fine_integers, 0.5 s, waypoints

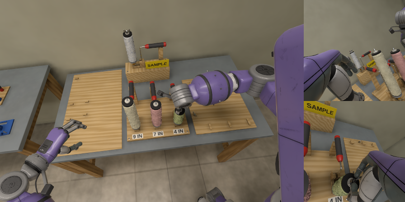R 486 -89 200, -7 16 -98, 44 -88 -17, 7, tips 17 31 106, 18 63 108, 7 43 74, -10 40 66. L 550 335 312, 27 -53 -81, -58 58 -57, 51, tips 15 -14 124, 24 -80 125, 6 -79 125, -10 -40 66. Base. Camera 212 189 861, 49 -24 -84, -51 -86 -6
48575,-8921,19998,-28901,-6779,431,676,1724,3136,10614,1782,6288,10779,667,4336,7411,-1037,3997,6570,55007,33457,31220,-10341,27300,-9504,5063,1507,-1385,12431,2383,-7952,12524,596,-7944,12528,-1004,-4027,6598,0,0,0

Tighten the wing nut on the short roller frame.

48727,-9320,21233,-22136,-20383,1709,669,1767,3153,10609,1778,6254,10759,663,4355,7356,-1043,4057,6509,54987,33449,31225,-10342,27300,-9510,5066,1511,-1390,12432,2382,-7955,12523,594,-7939,12528,-1003,-4027,6606,21,11,-2
